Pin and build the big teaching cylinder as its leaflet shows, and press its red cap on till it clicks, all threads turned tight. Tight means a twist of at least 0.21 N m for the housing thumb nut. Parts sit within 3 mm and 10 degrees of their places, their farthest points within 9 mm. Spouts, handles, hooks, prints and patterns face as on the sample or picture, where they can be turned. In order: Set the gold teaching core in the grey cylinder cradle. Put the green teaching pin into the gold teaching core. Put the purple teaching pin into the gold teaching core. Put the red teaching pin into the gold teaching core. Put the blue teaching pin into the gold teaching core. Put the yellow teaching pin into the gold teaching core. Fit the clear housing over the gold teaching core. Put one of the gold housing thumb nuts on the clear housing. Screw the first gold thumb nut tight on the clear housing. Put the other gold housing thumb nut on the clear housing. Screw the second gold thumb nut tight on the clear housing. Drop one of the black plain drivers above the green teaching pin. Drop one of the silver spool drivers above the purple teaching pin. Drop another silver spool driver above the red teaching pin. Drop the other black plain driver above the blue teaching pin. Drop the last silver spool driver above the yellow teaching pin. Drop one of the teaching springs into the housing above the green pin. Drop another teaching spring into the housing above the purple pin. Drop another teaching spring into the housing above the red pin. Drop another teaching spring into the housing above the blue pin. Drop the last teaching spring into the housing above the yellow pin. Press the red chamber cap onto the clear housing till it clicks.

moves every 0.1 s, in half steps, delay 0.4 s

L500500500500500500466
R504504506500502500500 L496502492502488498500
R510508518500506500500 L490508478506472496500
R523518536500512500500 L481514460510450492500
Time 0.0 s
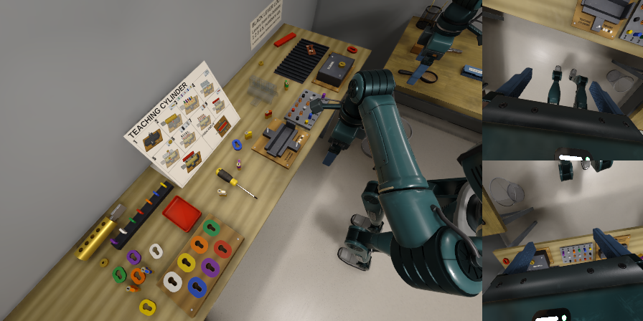C562 R629630394501600500446500416110e696586424 L555634330500600500554500584110e562591256

R535528555500518500500 L473518446514430488500
R545538571500524500500 L469520439518418486500
R549542577500526500500 L467520437518416486500e516526406
R549542577502526500500 L467520437516418488500
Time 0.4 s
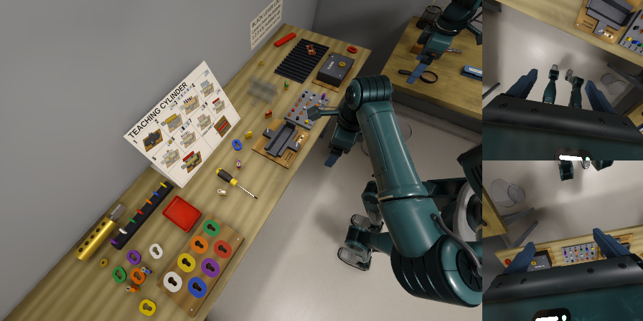C562 R630631396501600500444500417110e698587424 L554635327502600503542496591087e562592253

R549542579502526500500 L465518437516418488500
R551540579500526500500 L465518437518418486500
R552540581500526500500 L463520437518416486500
R549540577502526500500 L463520437516416486500
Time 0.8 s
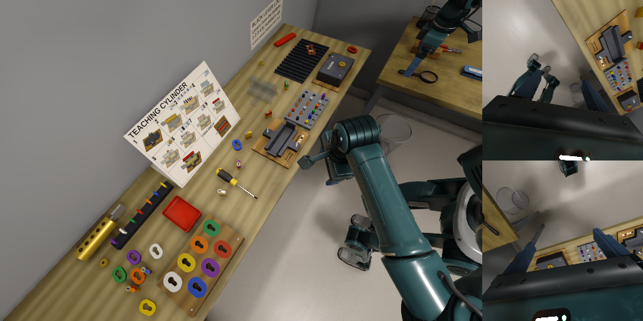C562 R640639411500600499431500428110e710597427 L547639314506598518484483597076e563598236

R545538575502524500500 L461520437516418488500
R537532561502520500500 L461520435518416488500
R527520542500514500500 L461520435518416486500
R514510522500508500500 L461520433518416486500
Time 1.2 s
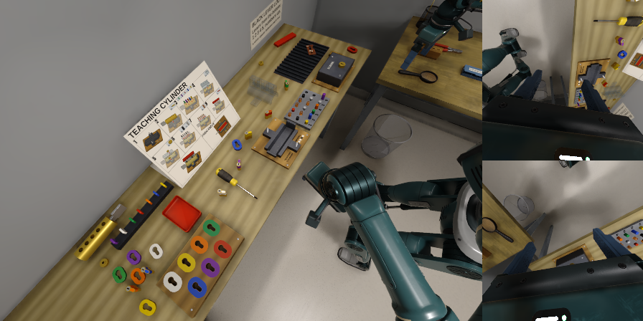C562 R651647427500600499418500442110e722609427 L540644301500595532430477568076e569605218

R504504508 L461520431516418486500
R500502502 L461520431516416486500
L459520431516416486500
L461520431518416488500
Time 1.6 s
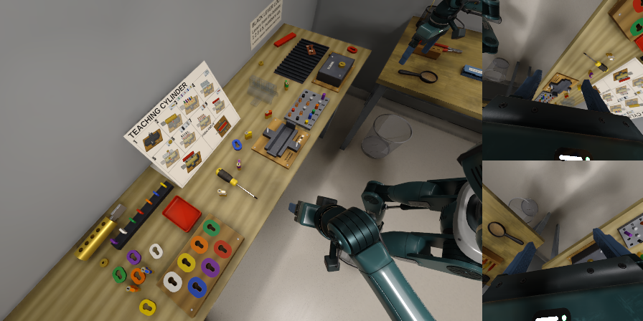C562 R658653437500600500412500453110e729616424 L532647289489591540404479520076e578613205

L461518431518418488500
L461520429516416486500
L461522427516416486500
L463522427516416486500
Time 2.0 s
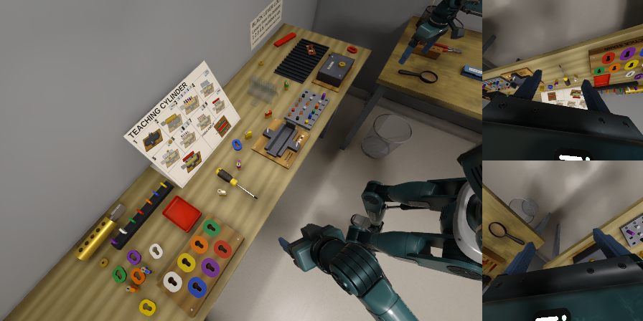C562 R659654439500600500411500454110e730617424 L523652273472588539412493453076e586619197

L463522425518416486500
L465520427518416488500
L465520427516416488500
L467522427516416486500
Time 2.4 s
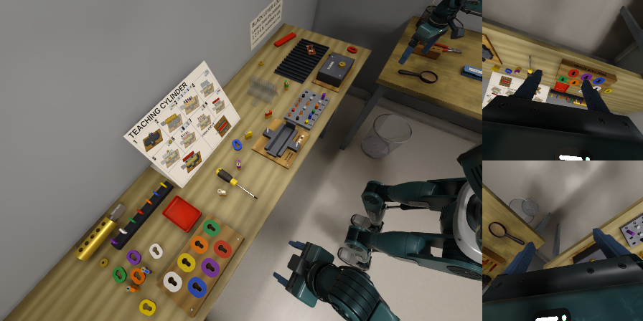C562 R659654439500600500411500454110e730617424 L515656258460587529454508412076e591622193

L467522427518416486500
L467522427518416488500
L469522429516418488500
L471522429516418486500
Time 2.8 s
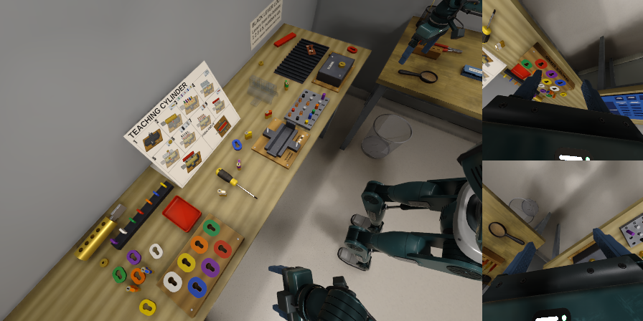C562 R659654439500600500411500454110e730617424 L507661242456589514514522403076e593622192

L469522429516416486500
L473520436514426488500e470488525
Re502498500 L479516450512440492500e476484520
L489508468508462496500
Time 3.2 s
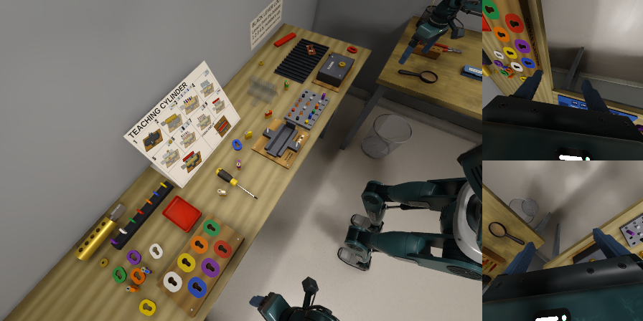C562 R659654439500600500411500454110e730617424 L501665229460592501562528427076e590621194

hold
L500500498
hold
hold
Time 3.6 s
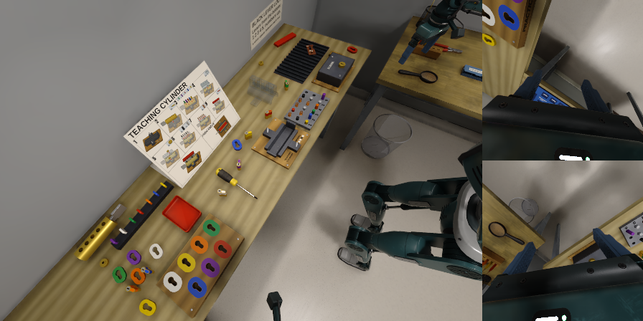C562 R659654439500600500411500454110e730616424 L495669215471596492593526476076e584619199

B501501499
B504504498
B508508495
B512512492
B515515489
B519519487
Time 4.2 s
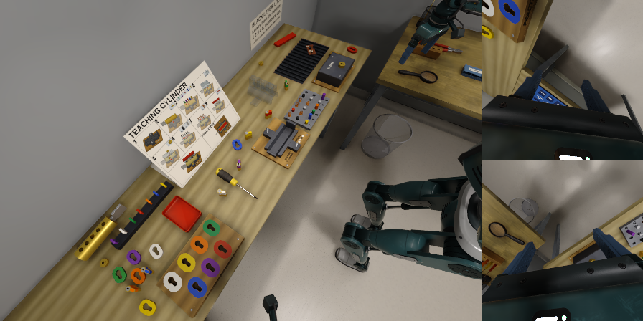C562 R659654439500600500411500454110e730617424 L495669214472596492594526479076e583618200

L498502500 B522523485
B526526483
B529528482
B532531479
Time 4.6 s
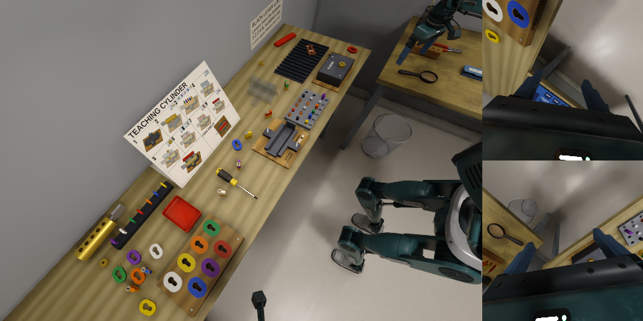C562 R655654437500600500410500456110e726617422 L487669217471596493594526477076e575618200

B534534478
B535535477
B537537476
B539538474
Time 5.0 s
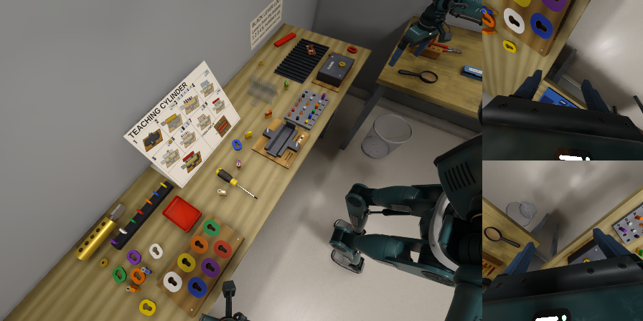C562 R648654435500600500408500460110e718617416 L469669223471596494592526472076e555618202

B540539473
B540539473
B540539474
B540539474
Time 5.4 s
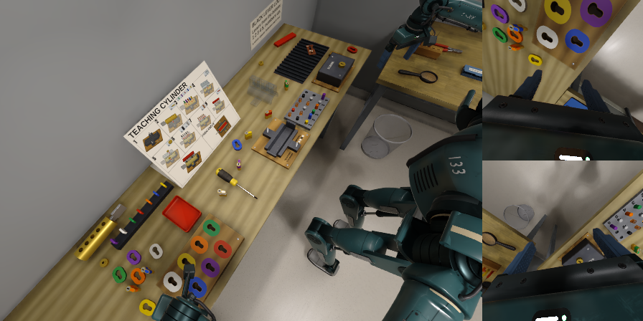C562 R636654433500600500406500467110e705617409 L444669232471596496590526466076e529618206

B539538475
B538537475
B536535476
B534533478
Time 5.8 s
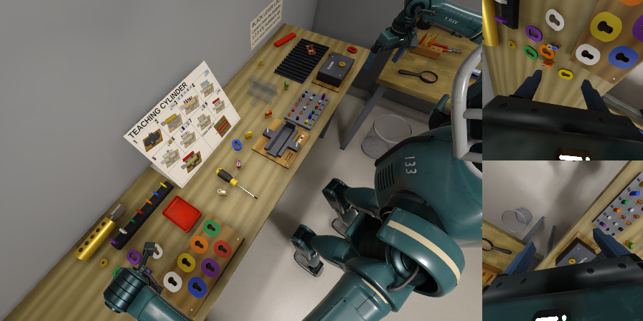C562 R625654431500600500404500473110e690617402 L419669245471596498588526460076e499618213

B531531480
B529529481
B526526482
B523523484
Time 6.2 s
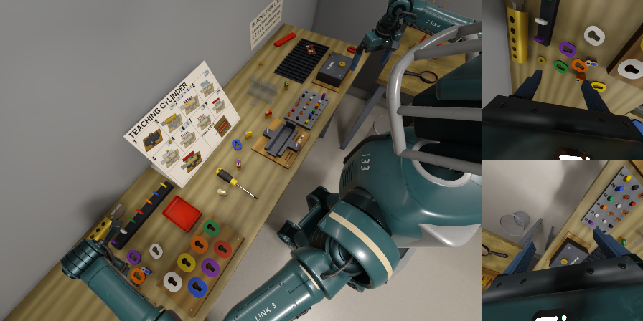C562 R611654430500600500402500481110e676617396 L390670261471596500584526453076e471618222

B519519487
B516516490
B513513492
B509509494
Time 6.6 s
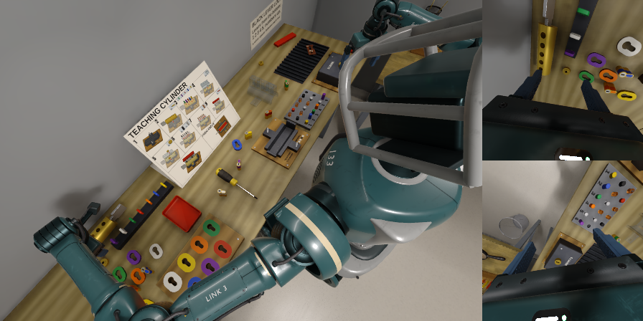C562 R603654430500600500401500486110e664617392 L373670273471596502582526449076e450618231

hold
hold
hold
hold
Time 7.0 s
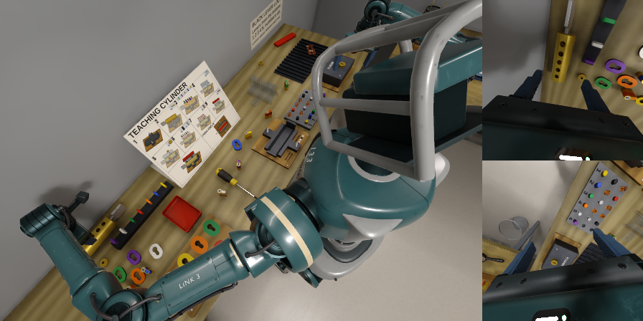C562 R596654430500600500400500490110e657617391 L361670282471596503580526445076e438618236

hold
L500500500
hold
hold
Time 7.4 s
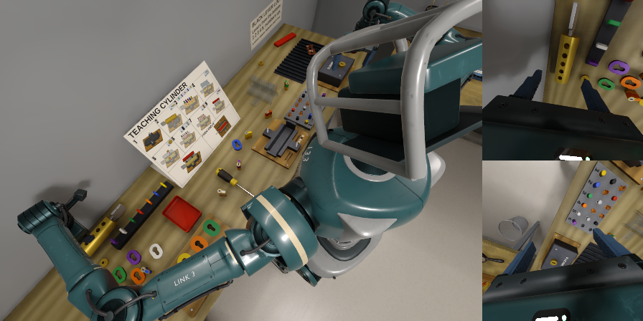C562 R596654430500600500400500491110e656617390 L360669283471596503579526445076e436618237

hold
L498512502
L498528504
L496550508
L494562510
L494554508
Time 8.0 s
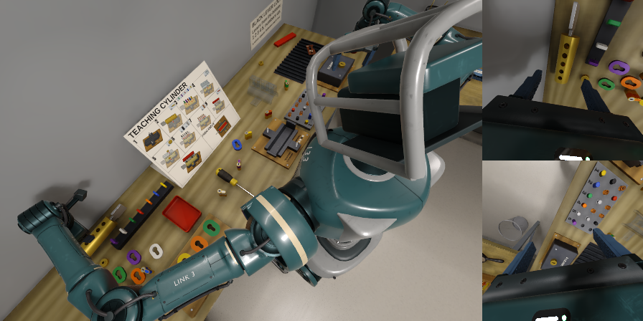C562 R596654430500600500400500491110e656617390 L360669283471596503579526445076e436618237

L496538506
L498518504
L500506502
L500500500
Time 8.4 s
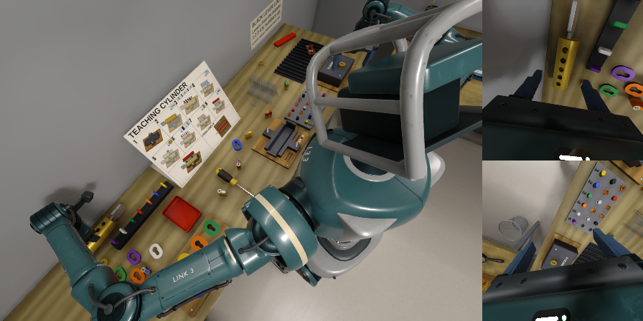C562 R596654430500600500400500491110e656617390 L359678285471596503579526445076e435619239

L500500500500500498500
hold
L500500500
L498502498500500500488
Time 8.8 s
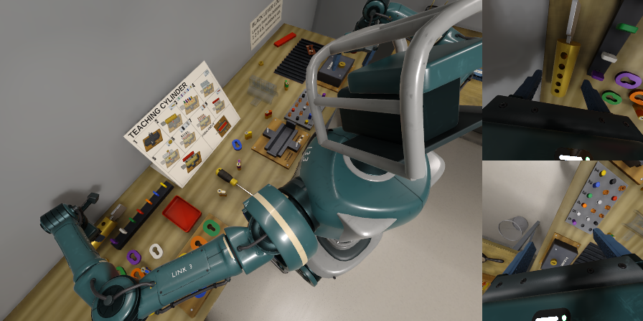C562 R596654430500600500400500491110e656617390 L358684286471596503579526445076e434620240

L494514496
L490528492
L488536490498500502500
L486534492
